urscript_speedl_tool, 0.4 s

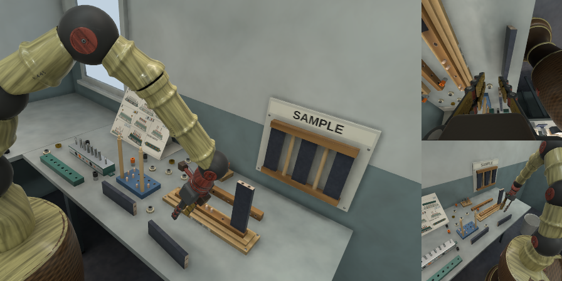R -43 666 706, -31 90 30, -67 2 -74, 34. Base. Camera 812, 4 48 88, 100 -9 0

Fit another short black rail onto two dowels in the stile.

speedl(in_tool([0.038, 0.106, 0.058, 0.02, -0.95, 0.06]), a=5)
rq_move(188)
set_base([0.000, 0.000, 0.000])
